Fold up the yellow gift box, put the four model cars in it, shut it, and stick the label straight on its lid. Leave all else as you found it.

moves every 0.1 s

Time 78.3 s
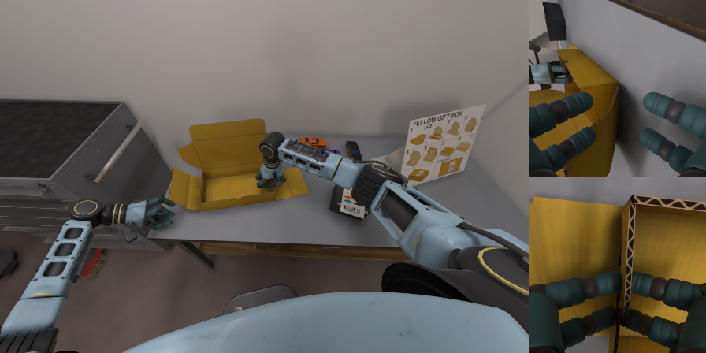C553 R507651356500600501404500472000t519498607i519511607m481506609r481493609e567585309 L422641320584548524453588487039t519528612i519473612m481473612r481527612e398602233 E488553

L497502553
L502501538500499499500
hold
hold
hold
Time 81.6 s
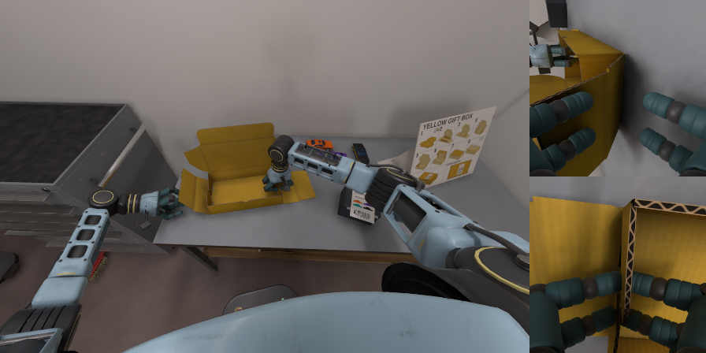C553 R514651352500600500404500472000t519498607i519512607m481506609r481492609e575586307 L429641328585547524455588487039t519528612i519473612m481473612r481527612e402603242 E488553

L497498533500509500500
L502497533500509501500
L514496525
L525496517500503501500
L532495509
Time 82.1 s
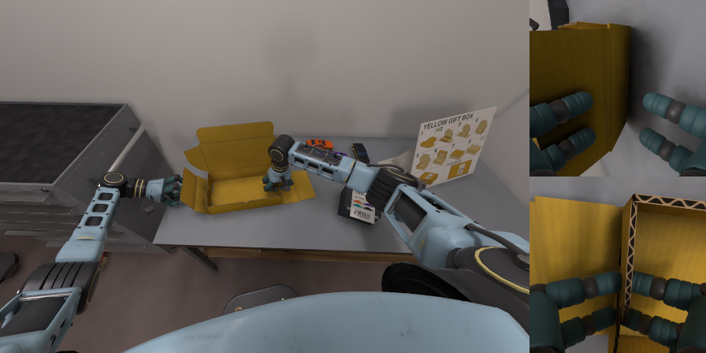C553 R514650351500600501404500472000t519498607i519512607m481506609r481492609e576586306 L431640339587546515454589492039t519528612i519473612m481473612r481527612e407597259 E488553

L534494507
L535492505
L534491505
L532492505
L528493504
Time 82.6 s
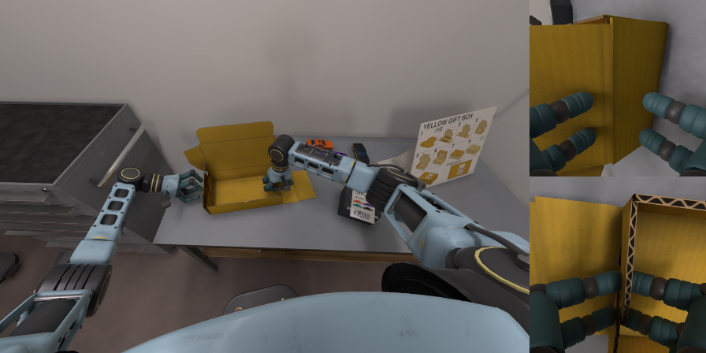C553 R514650351500600501404500472000t519498607i519512607m481506609r481492609e576586306 L444638341587547515454588492038t519528612i519473611m481473612r481527612e410600259 E488553

L522495503
L516497502500500502500i500499501
L512501501499500510500
L509504501497500519500
L507506501496500527500
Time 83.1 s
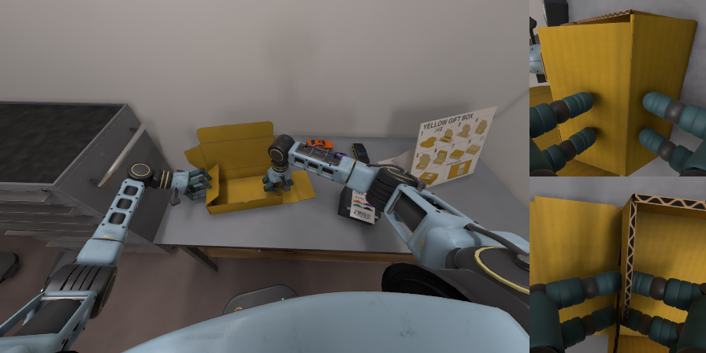C553 R514650351500600501404500472000t519498607i519512607m481506609r481492609e576586306 L451637342583554514447584491038t519528612i519473611m481473612r481527612e411601258 E488553

L506508501495500531500
L506509501495500532500
L506511500494500532500
L505512500494500532500i500499501
L504514500495500532500
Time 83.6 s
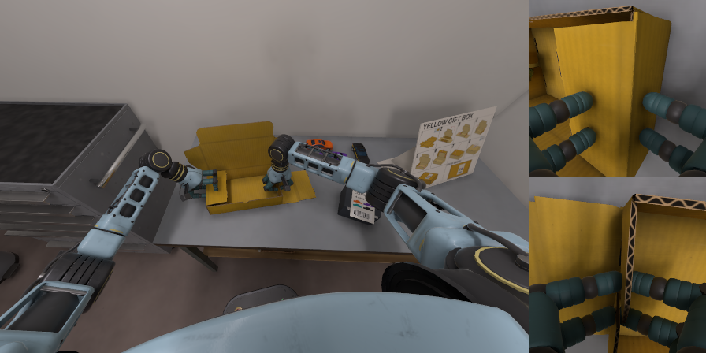C553 R514650351500600501404500472000t519498607i519512607m481506609r481492609e576586306 L452641343553585509417553486039t519528612i519472612m481473611r481527612e410598262 E488553

L503515500495500532500
L503516500495500533500
L502517500494500533500m500499501
L501516500495500531500
L501512500496500523500
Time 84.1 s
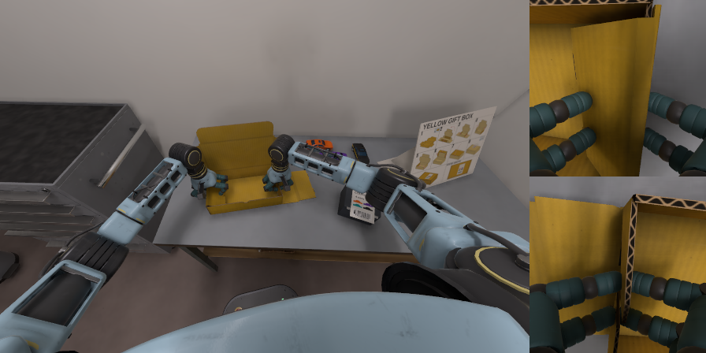C553 R514650351500600501404500472000t519498607i519512607m481506609r481492609e575586306 L452648343512599502402512483039t519528612i519472612m481473612r481527612e416594271 E488553

Li500501500
hold
hold
hold
L499506499t500497499i500504499m500504499r500496499
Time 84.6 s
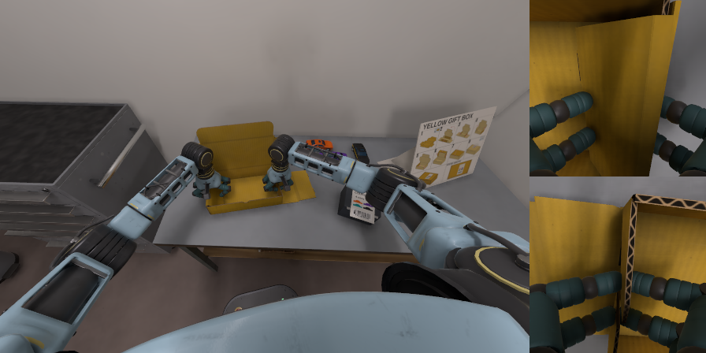C553 R514650351500600501404500472000t519498607i519512607m481506609r481492609e575586306 L451649343500600500401500483039t519528612i519472612m481472612r481528612e419593273 E488553

L498510499t500491496i500513494m500513494r500487494
L496513499t500486492i500520488m500521488r500479488
L496513499t500486492i500520488m500520488r500479487
L497510499t500489494i500515490m500515490r500483489
L496508498t500489493i500512492m500513491r500484490
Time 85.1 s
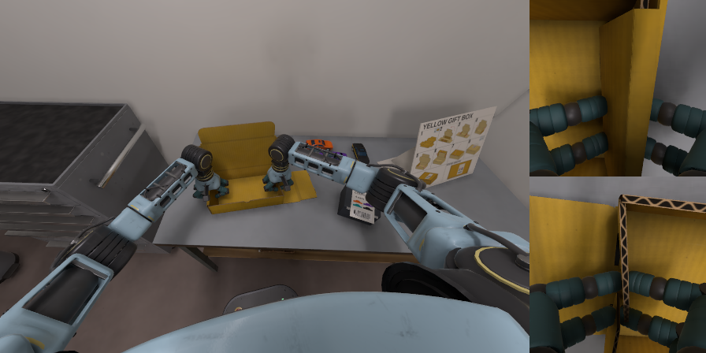C553 R514650351500600501404500472000t519498607i519512607m481506610r481492610e575586306 L450652343500600500401500483012t519516607i519488604m481487604r481516605e419593273 E488553

L497506498t500491494i500508495m500509495r500487493
L497502498t500493496i500504501m500505500r500491499
L496501498t500496498i500501503m500502503r500495502
L495501498t500499500i500499504m500500503r500498503
L494502498t500501500i500498503m500499502r500500502
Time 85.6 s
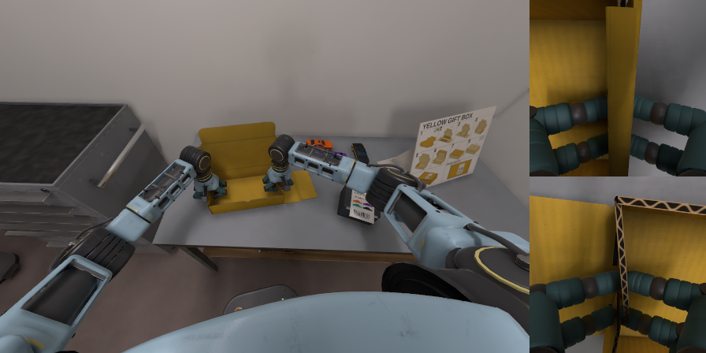C553 R514650351500600501404500472000t519498607i519512607m481506610r481492610e575586306 L448652343500600501401500483005t519511606i519490605m481490605r481511605e418594272 E488553

Li500498503m500498502r500501503
Lt500502501i500498502m500498502r500502502
L496503498t500502502
Lt500503503i500497502m500497503r500504502
Lr500503502
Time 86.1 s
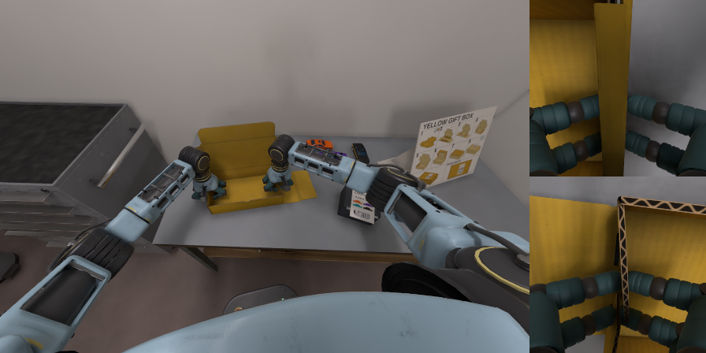C553 R514650351500600501404500472000t519498607i519512607m481506610r481492610e575586306 L448653342500600500401500483012t519514608i519486608m481486608r481513608e417594272 E488553

Li500498502m500498502
hold
Lm500499500
hold
L498500498
Li500500499m500501499
hold
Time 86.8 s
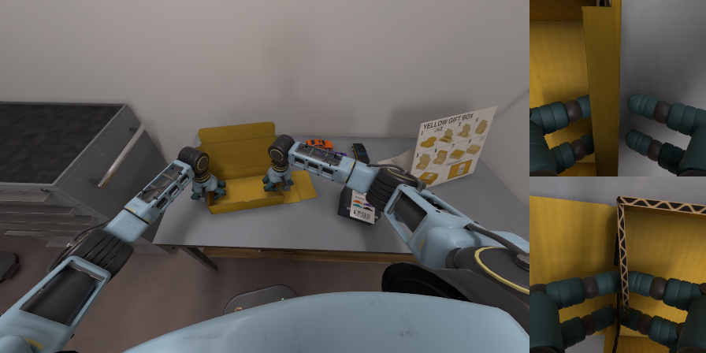C553 R514650351500600501404500472000t519498607i519512607m481506610r481492610e575586306 L447653342500600500401500483015t519515609i519484610m481483610r481515609e417594271 E488553

Li500501499m500502499
hold
L499500499i500502499m500502499
hold
L499500500503500498500t500495500i500501499m500501499r500495500
L499500501508501493500
L498499502515501487500t500499499r500499499
L499498503521502482500t500500498i500505497m500505497r500498497
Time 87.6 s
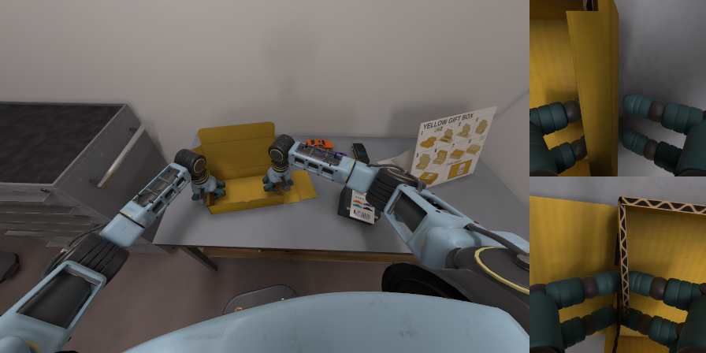C553 R514650351500600501404500472000t519498607i519512607m481506610r481492610e575586306 L447653342506600506402507484011t519511609i519484609m481484609r481511609e414595268 E488553

L499497503525504479500t500497496i500510493m500510493r500494494
L499496503527506477500t500493494i500515490m500515489r500489491e470511456
L499497503524506480500t500493494i500514490m500514489r500489491
L499500502517504486500t500496498i500511493m500511492r500490493
L500504501
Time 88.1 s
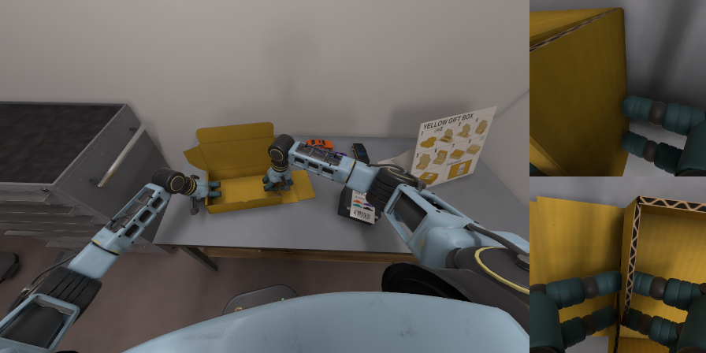C553 R514650351500600501404500472000t519498607i519512608m481506610r481492609e576586306 L448653344531589534406535495006t519510605i519488607m481489609r481510607e405600254 E488553

L501509501m500511490r500489491
L501512501i500510493
Lm500511489
hold
hold
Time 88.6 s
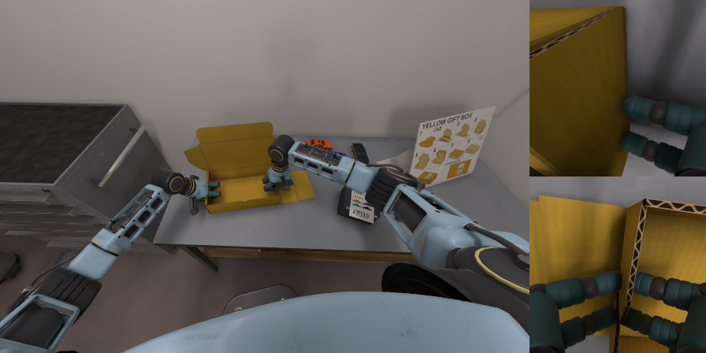C553 R514650352500600500404500472000t519498607i519512608m481506610r481492610e574586307 L447653345531589534406535495006t519510605i519489607m481489609r481510607e404600255 E488553

Lt500496498i500508494m500508492r500492494
Lt500498499i500503498m500503497r500497498
Lt500501500i500499500m500499500r500501500
Lt500503500i500497500m500497500r500503500
hold
hold
